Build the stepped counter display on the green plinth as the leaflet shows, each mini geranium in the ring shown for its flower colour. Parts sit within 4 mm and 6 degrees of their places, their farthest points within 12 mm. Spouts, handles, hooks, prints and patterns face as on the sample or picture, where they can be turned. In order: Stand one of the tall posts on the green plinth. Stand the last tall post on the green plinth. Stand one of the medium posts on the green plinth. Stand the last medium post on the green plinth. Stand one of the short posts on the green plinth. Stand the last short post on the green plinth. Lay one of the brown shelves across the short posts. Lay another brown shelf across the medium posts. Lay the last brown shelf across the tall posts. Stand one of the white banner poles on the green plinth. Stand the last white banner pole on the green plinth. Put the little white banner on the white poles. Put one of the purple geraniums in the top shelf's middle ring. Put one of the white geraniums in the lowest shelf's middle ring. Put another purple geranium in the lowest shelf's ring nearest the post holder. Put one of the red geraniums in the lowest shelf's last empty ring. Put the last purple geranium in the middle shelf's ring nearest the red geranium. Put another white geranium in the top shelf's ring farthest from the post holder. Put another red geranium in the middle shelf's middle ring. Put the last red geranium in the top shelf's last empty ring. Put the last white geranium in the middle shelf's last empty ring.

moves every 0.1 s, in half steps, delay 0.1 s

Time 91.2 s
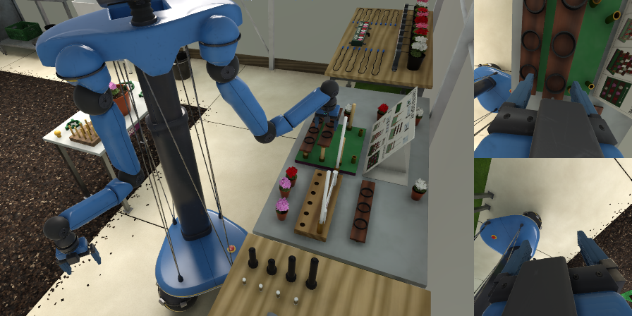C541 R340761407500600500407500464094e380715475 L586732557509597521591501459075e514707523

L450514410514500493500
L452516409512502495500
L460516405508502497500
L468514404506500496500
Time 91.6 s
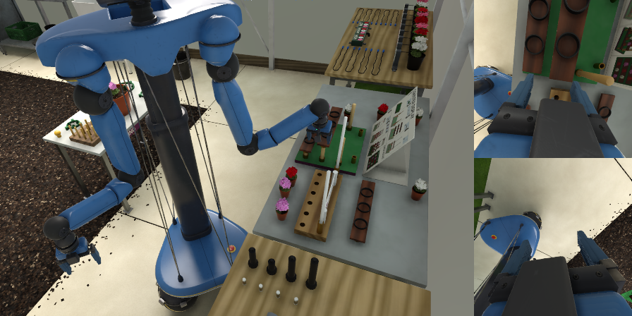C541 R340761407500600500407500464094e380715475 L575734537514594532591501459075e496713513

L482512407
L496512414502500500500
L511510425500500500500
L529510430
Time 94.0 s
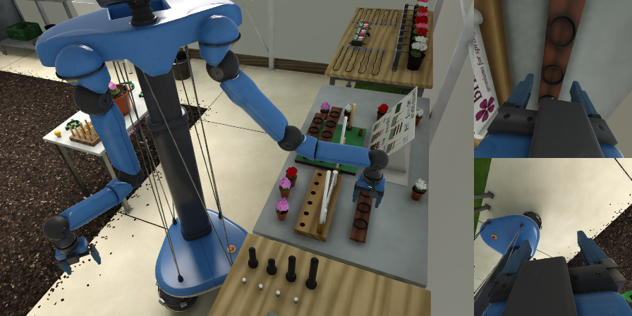C541 R340761407500600500407500464094e380715475 L611762467500600500591500459075e536692492

L500556502500500500460
L500546502500500500460
L502526500
hold
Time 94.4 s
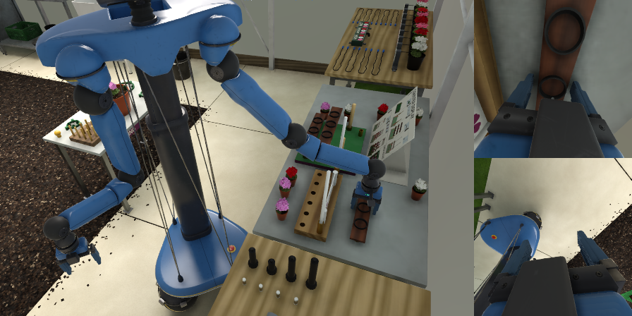C541 R340761407500600500407500464094e380715475 L611773467500600501591501459069e539689491

L500502500500500498460
L500502500500500498490
L500502500500500500490
L500502500500500500490
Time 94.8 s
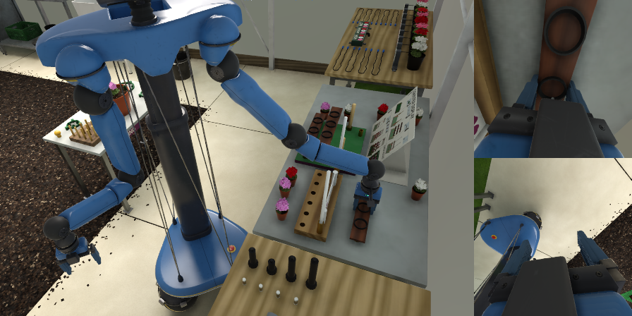C541 R340761407500600500407500464094e380715475 L611773467501600500591500459055e539689491

hold
hold
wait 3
L502482500500498500500
L502458500500496500500
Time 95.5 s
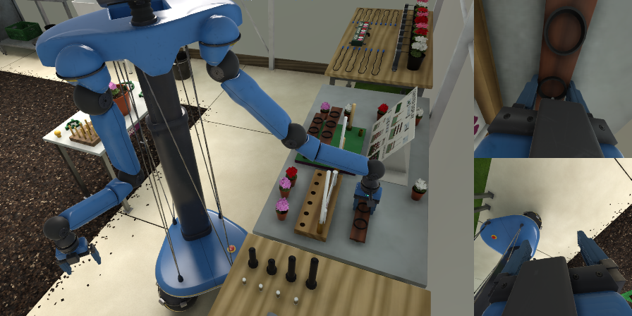C541 R340761407500600500407500464094e380715475 L611773467501600500591500459055e539689491

L506434504500490500500
L511414511500486500500
L519406519500484502500
L526408528500482502500
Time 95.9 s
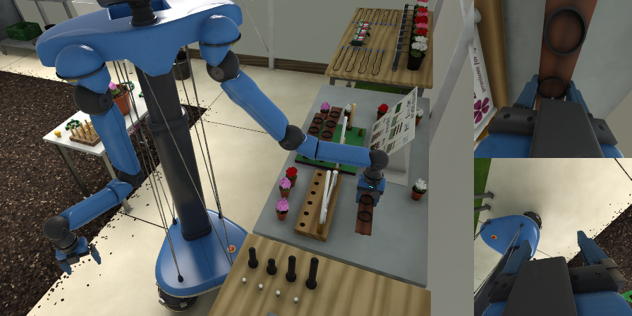C541 R340761407500600500407500464094e380715475 L613759468501600500594499466055e536692492

L534412534500484500500
L540416539500486500500
L541418545500488500500
L543420547500488500500
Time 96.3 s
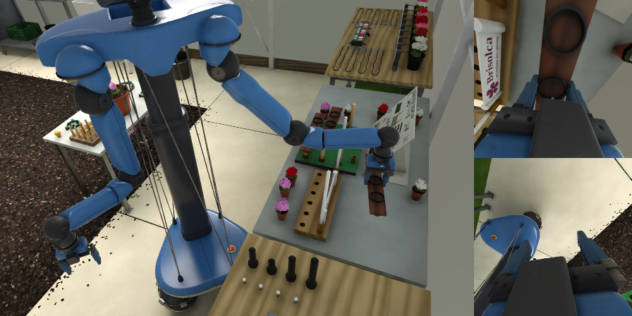C541 R340761407500600500407500464094e380715475 L620739475500600500597500478055e542687495

L545424553500490500500
L544430559500494500500
L542438567502496500500
L541446573502496500500
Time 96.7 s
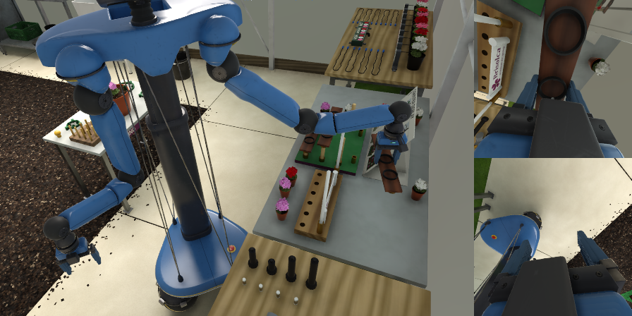C541 R340761407500600500407500464094e380715475 L629721487500600500599500485055e551677499

L535460576
L529472576
L517482579
L504490584
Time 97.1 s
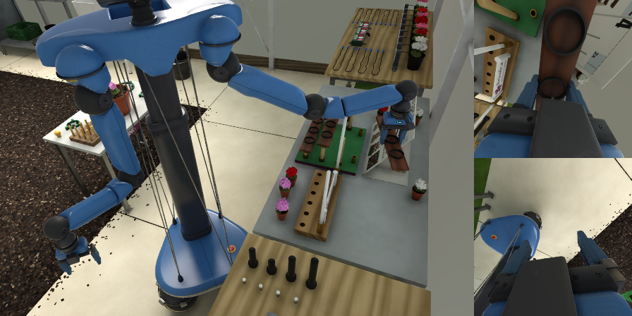C541 R340761407500600500407500464094e380715475 L637712504500600501599500486055e559667507

L490500592500504500500
L480506595500506500500
L472512594500506500500
L466516594500508500500
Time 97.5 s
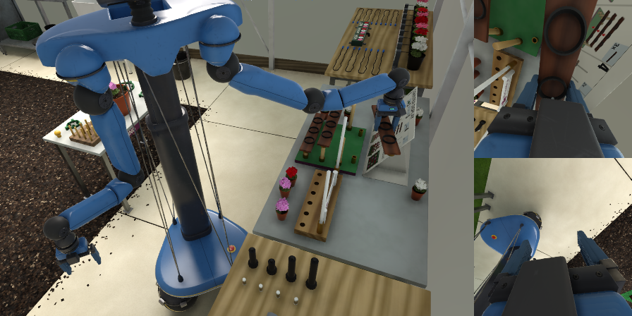C541 R340761407500600500407500464094e380715475 L636711524500600500599500484055e558669517

L460520592502510500500
L456522589502512500500
L456524589500514500500
L456526589500516500500
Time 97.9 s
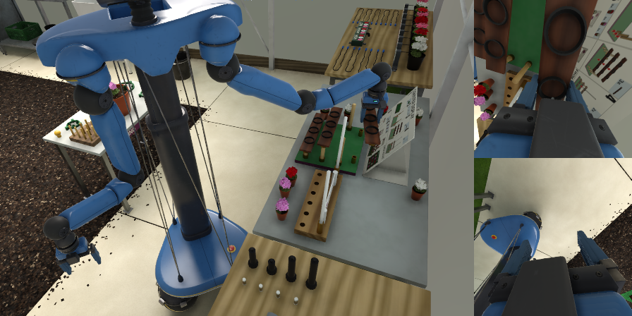C541 R340761407500600500407500464094e380715475 L628715545500600501597500476055e551676527

L456530583500516500500
L461532576502516500500
L472530556502514500500
L484526533500510500500
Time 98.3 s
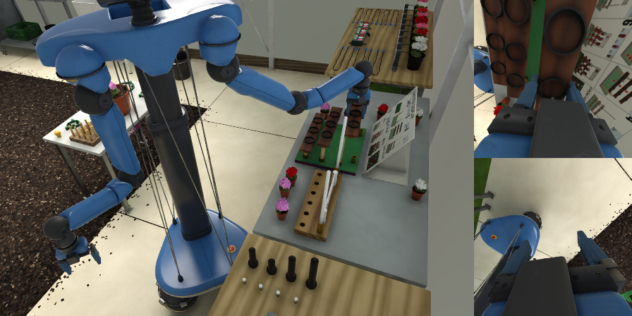C541 R340761407500600500407500464094e380715475 L618721563501600501593500464055e545681535

L493516516
L498506504
hold
hold
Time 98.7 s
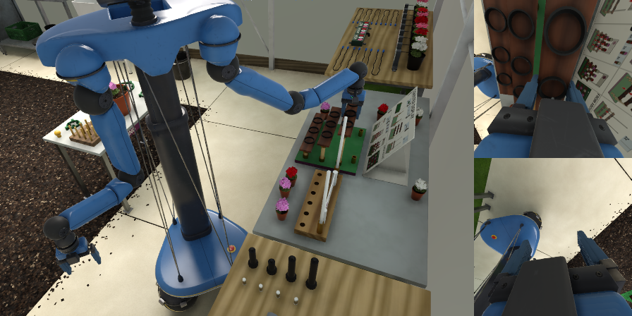C541 R340761407500600500407500464094e380715475 L616725568501600501592500460055e543682537

L498508500500502500500
L498518502
L498524502
L500522500
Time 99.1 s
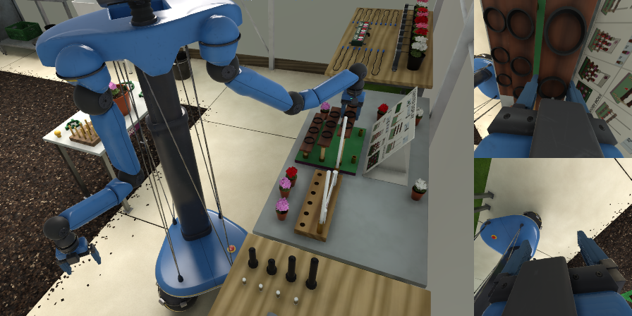C541 R340761407500600500407500464094e380715475 L616727568501600501591500459055e543683537

L500522500
L500520500
L498514500
hold
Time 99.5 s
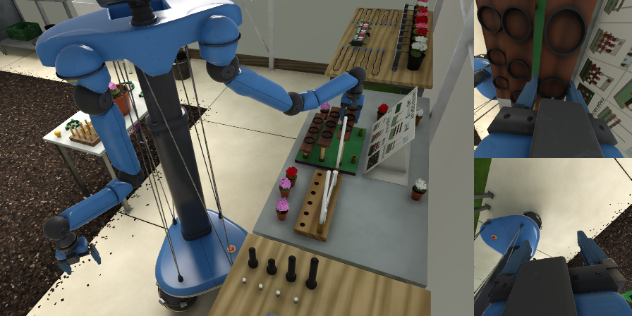C541 R340761407500600500407500464094e380715475 L616731568501600501591499459056e542683537

L500508500
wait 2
L500504500
L500502500500500500517
hold
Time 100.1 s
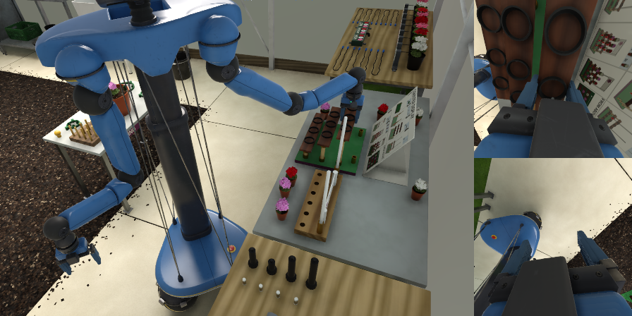C541 R340761407500600500407500464094e380715475 L616731568501600501591499459055e542683537

hold
hold
hold
hold
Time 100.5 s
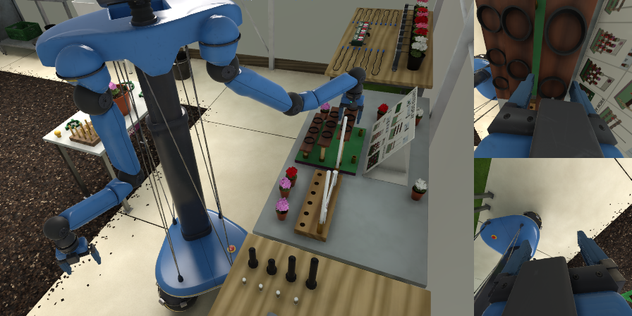C541 R340761407500600500407500464094e380715475 L616731568501600501591499459072e542684537

L500498500
L500482500
L500464498500502500500
L502454496
L505452488502504498462
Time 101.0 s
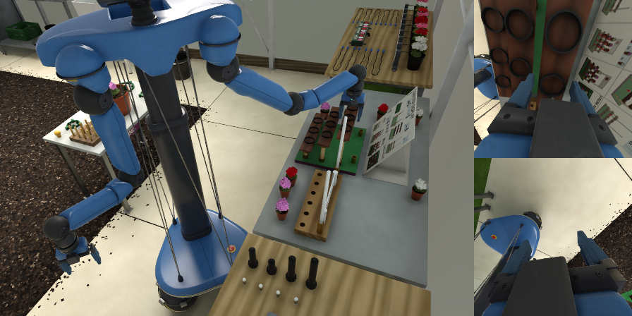C541 R340761407500600500407500464094e380715475 L616726568501600501591499459072e542683537

L514450469508510497500
L524452447512514495500
L531452432514518493500
L535452426517520491500
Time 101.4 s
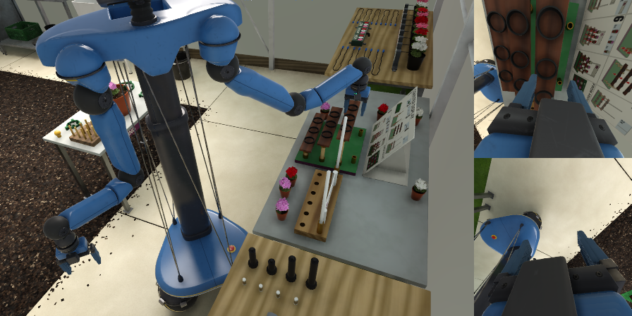C541 R340761407500600500407500464094e380715475 L619715561504600506588499453055e545683533

L535454424515520489500
L535456422515520489500
L537460420515520489500
L537462418513520489500
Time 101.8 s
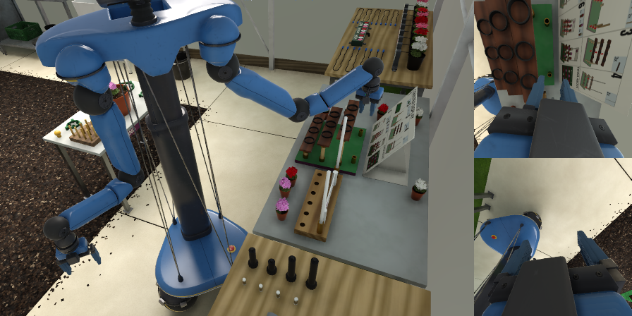C541 R340761407500600500407500464094e380715475 L626704544514598517580499439034e547682522

L536468416513520489500
L534474412513520487500
L530480408513520487500
L526482408513520487500
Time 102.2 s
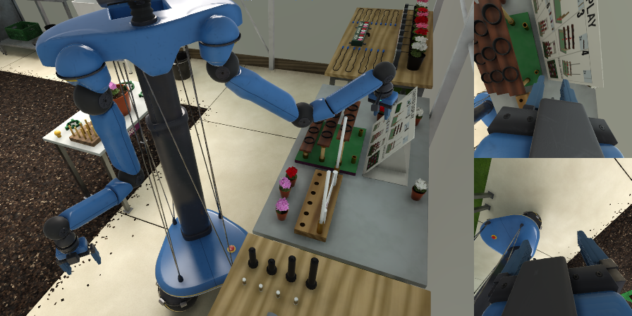C541 R340761407500600500407500464094e380715475 L634696525526594524569499428034e549681511

L524482407511520485500
L522482407511520485500
L520486409511520485500
L518488415509518487500
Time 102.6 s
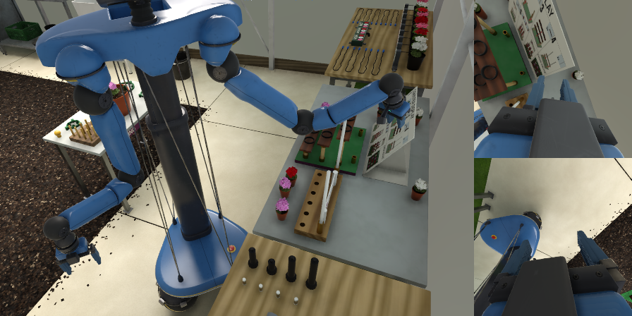C541 R340761407500600500407500464094e380715475 L640692504540588527557500418034e548681499

L514494433507514488500
L509496454503510492500
L504500476500506496500
hold
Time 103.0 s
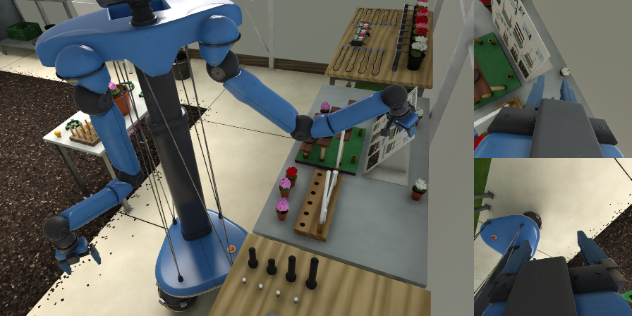C541 R340761407500600500407500464094e380715475 L643690489550582527548500412034e547681492

hold
hold
hold
B494501500
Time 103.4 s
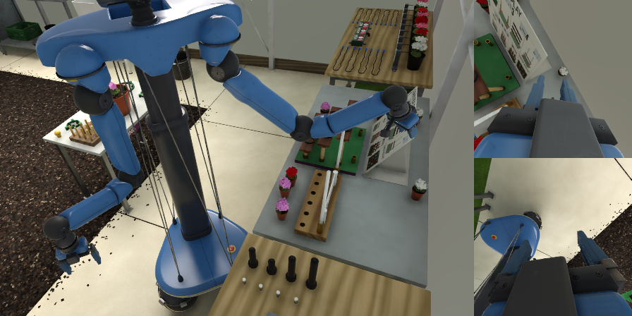C541 R340761407500600500407500464094e380715475 L643690488551582526547499412034e546682491

B483502500
B471503500
B460504500
B451505501
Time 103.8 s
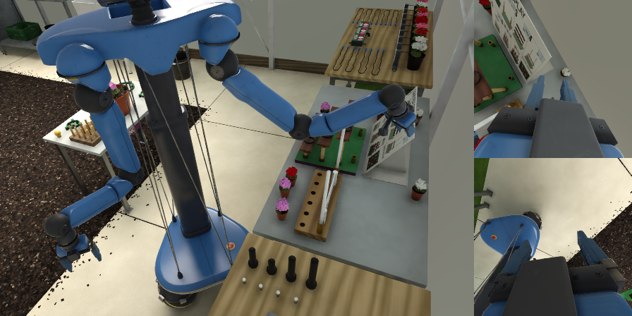C541 R339761412500600501407500464094e378715482 L642690493551582527547500412034e545682498

B444506501
B440506501
B438507500
B438507500
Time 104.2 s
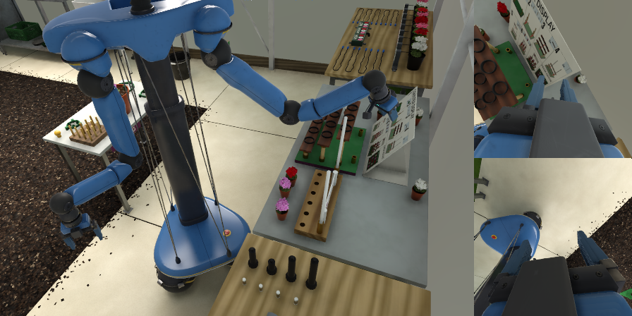C541 R332761437500600500407500464094e372715505 L635690519551582527547499412034e538682522

B440506500
B445505501
B452505501
B461505500
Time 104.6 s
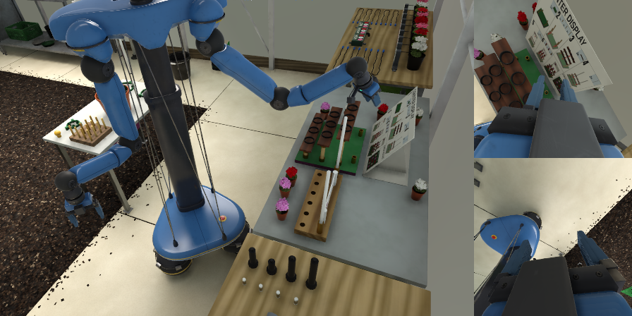C541 R325761463500600500407500464094e365715531 L628689546551582526547499412034e531682548

B471503500
B482502500
B493501500
hold
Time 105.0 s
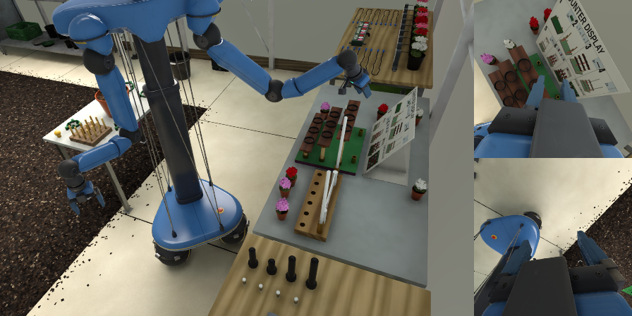C541 R321760477500600500407500464094e361715545 L624689560551582526547499412034e527682562

hold
hold
hold
hold
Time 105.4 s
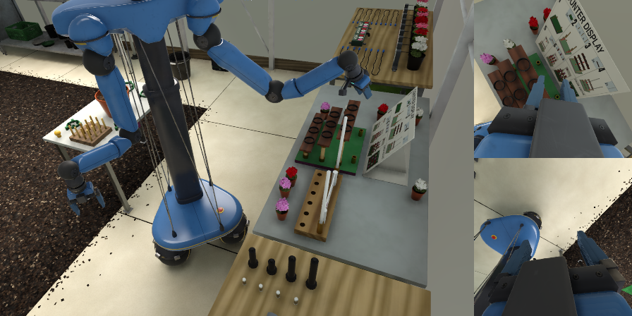C541 R322761476500600500407500464094e361715545 L625690558551582527547500412034e528682561

hold
hold
hold
L491498479500502502500
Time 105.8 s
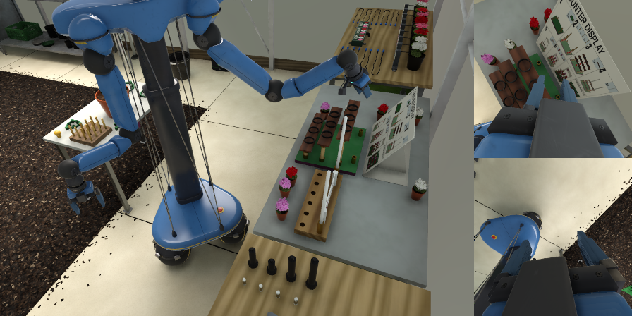C541 R321761477500600500407500464094e361715545 L624689559551582526547499412034e528682562

L479490459500506502500
L468482436498510502500
L459480419498512506500
L458478407498514506500
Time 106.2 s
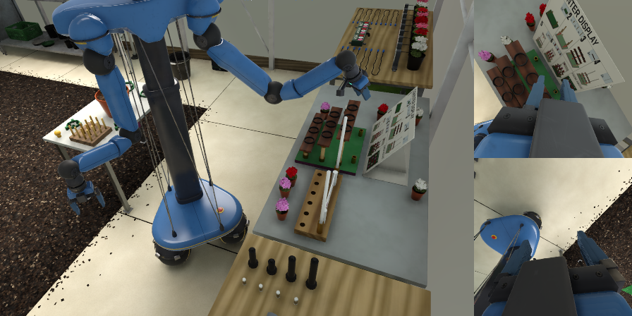C541 R322761477500600500407500464094e361715545 L620687550551583524543499410034e526682558

L458478401498516506500
L460480401498516506500
L462480401498514506500
L460482401498514506500
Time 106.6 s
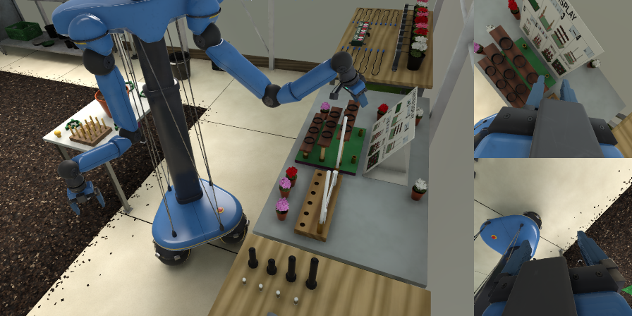C541 R321761476500600500407500464094e361715545 L611682529549585517532500405034e524680548

L456484403498514506500
L454486403498514506500
L452490405499514508500
L450492405500514506500
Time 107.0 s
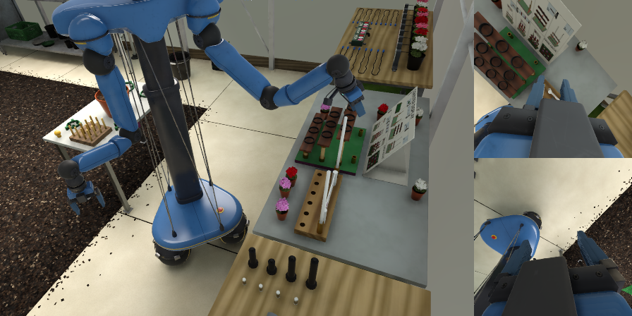C541 R322761477500600500407500464094e361715545 L601678507547588510522499402034e521675537

L448492404498516506500
L448492404498516506500
L448494406500514506500
L448494406500514506500
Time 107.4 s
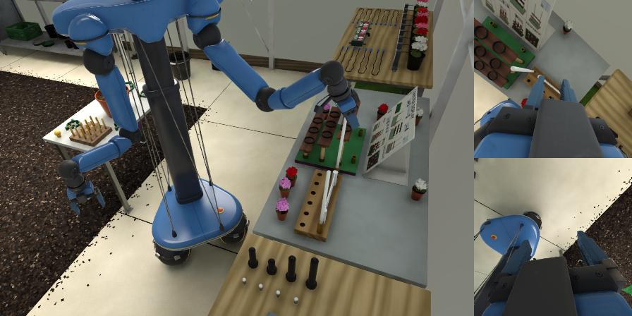C541 R322761476500600500407500464094e361715545 L590676485544590504511500401034e517670527

L446496406499514508500
L446498406499514508500
L446500406500514506500
L446502408500514506500
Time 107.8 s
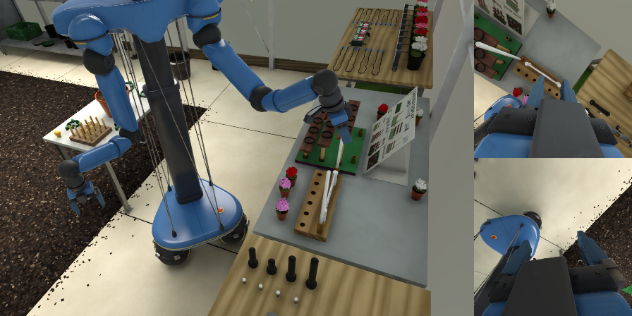C541 R321761476500600500407500464094e361715545 L578674464539592500500500400034e512663517

L448508410500514506500
L453518423500514506500
L462528437500512504500
L475536458498508504500
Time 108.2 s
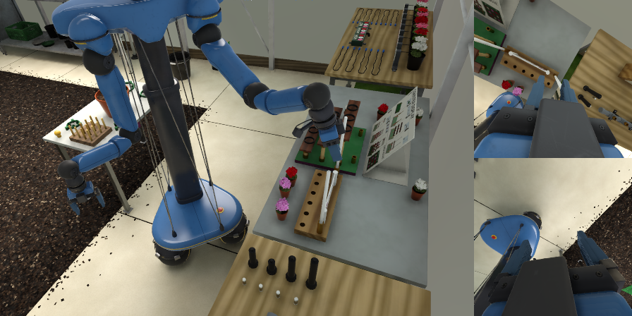C541 R321761476500600500407500464094e361715545 L566676445534594497490501401034e506654508

L486536475498506504500
L495524490
hold
L498502500
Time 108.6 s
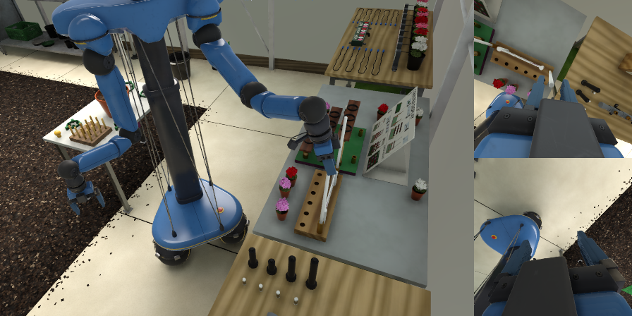C541 R322761476500600500407500464094e361715545 L562683438532595495485500401034e504652506

hold
hold
hold
L502516502
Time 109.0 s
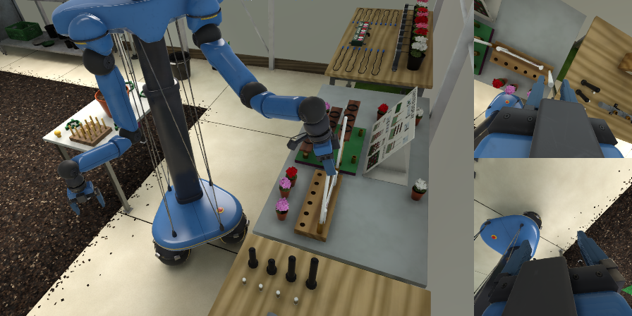C541 R321761476500600500407500464094e361715545 L562683438532595495485500401034e504652506

L504532502
L504546500
L502552500500500500466
L502546500
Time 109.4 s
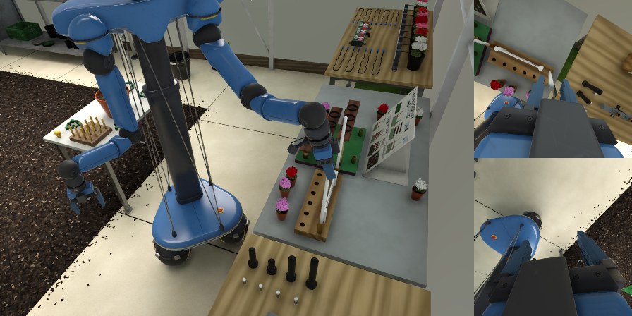C541 R321761477500600500407500464094e361715545 L563689438532595495485500401034e504655507

L502534502
L500518502
L500506500
hold
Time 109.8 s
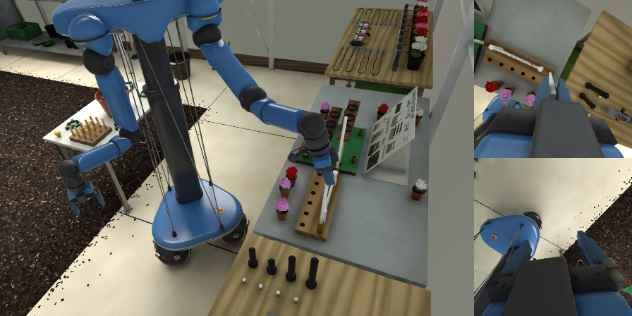C541 R322761476500600500407500464094e361715545 L563696438532595495485500401011e504658508

hold
hold
hold
L500480500
L500456500
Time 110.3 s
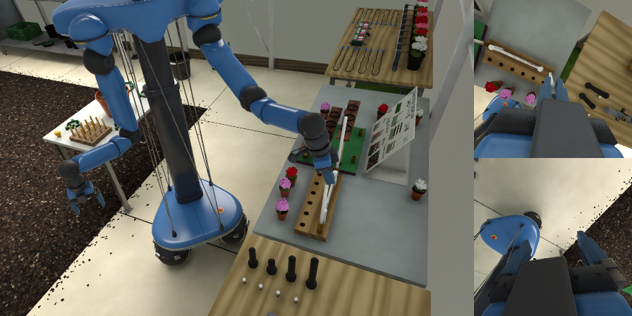C541 R322761476500600500407500464094e361715545 L563696438532595495485500401011e504657508

L500440500
L500432502
L500428502
L500430502
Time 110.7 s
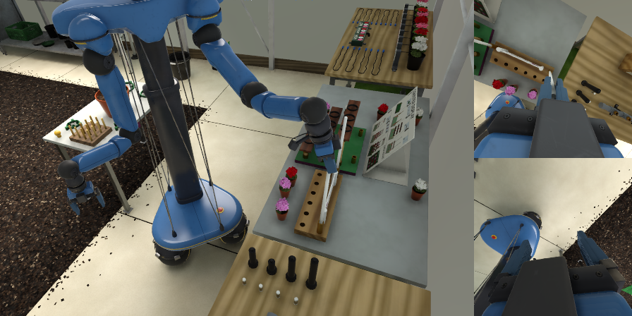C541 R321761476500600500407500464094e361715545 L563681438532595495485500401011e505652507

L506442506
L513454515500496500500
L528464534500494500500
L545472553500492500500
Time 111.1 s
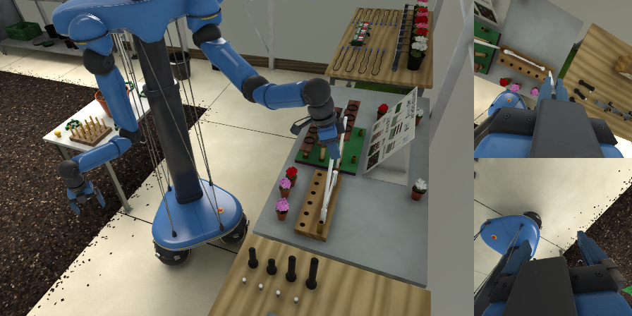C541 R321761476500600500407500464094e361715545 L565669441532595495487500401011e506646505

L556484566500492500500
L561492572500492500500
L561496574502492500500
L561500572502490500500
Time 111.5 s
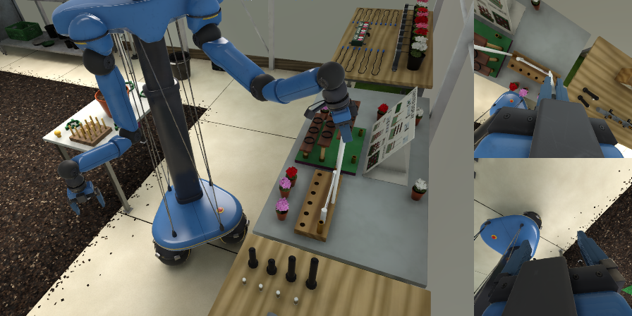C541 R322761477500600500407500464094e361715545 L578665455532595497493499400011e514648511

L559502574500490500500
L557504576500492500500
L557504578500492498500
L555504580500490498500
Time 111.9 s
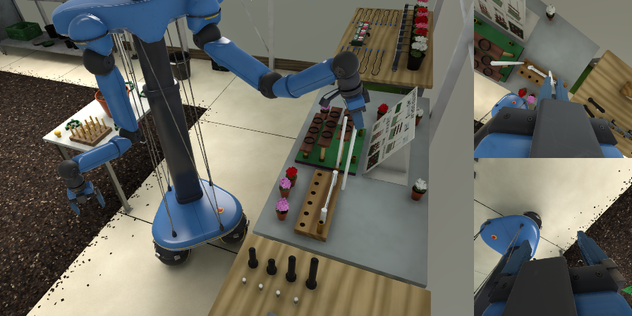C541 R321761476500600500407500464094e361715545 L591665472533595500500500400011e521650519

L551506582500492500500
L549506581500492500500
L547506583502490500500
L544506585502490500500
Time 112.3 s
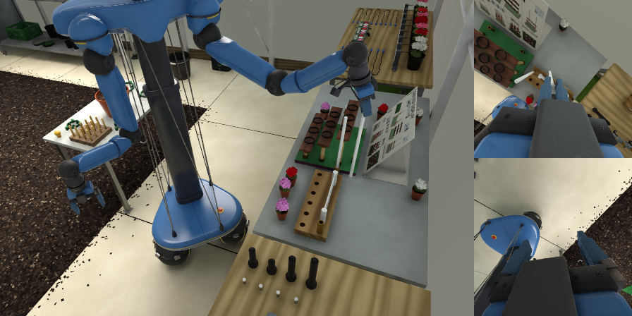C541 R322761477500600500407500464094e361715545 L603666490533594502506500400011e528654528

L544508585500492500500
L542508587500492500500
L538506587500492500500
L536508587500492500500
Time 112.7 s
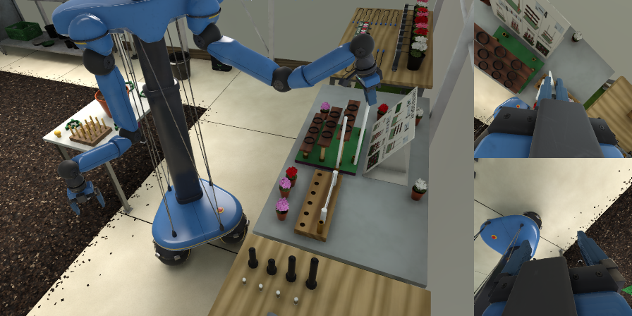C541 R322761476500600500407500464094e361715545 L612667509532595504513500401011e534656538

L536508589500492500500
L536508589500492498500
L536508589500492498500
L536510589500492500500
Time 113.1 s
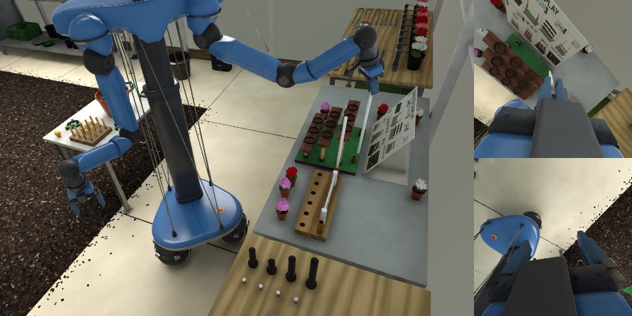C541 R322761477500600500407500464094e361715545 L621669529533594506519500402011e538657549

L536508589500492500500
L536508589500492500500
L534508588500492500500
L534506588500494500500
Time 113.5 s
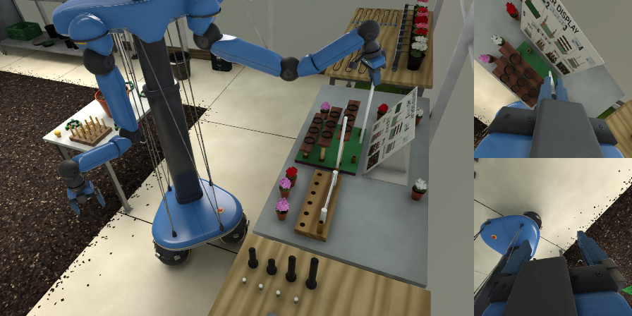C541 R322761477500600500407500464094e361715545 L629670549532595508525500403011e542656559

L534506588500494500500
L534508590502492498500
L532510590502492498500
L532514588500492500500
